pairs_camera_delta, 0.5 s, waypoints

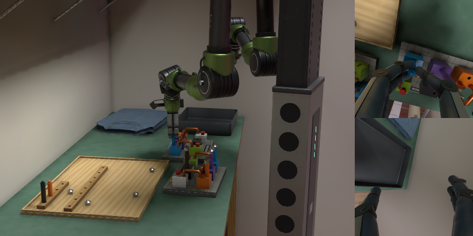R 202 -212 2374, -21 47 86, -19 -88 44, 126, tips 0 -75 146, 12 74 147, -12 74 147. L -15 60 2034, 3 98 19, -2 -19 98, 2, tips 0 10 145, 12 -8 146, -12 -10 146. Base. Camera 1481, 0 -97 -25

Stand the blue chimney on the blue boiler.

R: position x=+0 y=+0 z=-1 rotation rx=+0.1 ry=+0.0 rz=+0.0 thumb thumb_x=+0 thumb_y=+0 thumb_z=+0 index index_x=+0 index_y=+0 index_z=+0 middle middle_x=+0 middle_y=+0 middle_z=+0 | L: position x=+0 y=+1 z=+0 grip=+10 thumb thumb_x=+0 thumb_y=+5 thumb_z=+0 index index_x=+0 index_y=-6 index_z=+0 middle middle_x=+0 middle_y=-6 middle_z=+0 | base forward=+1 left=+0 turn_left=+0.0
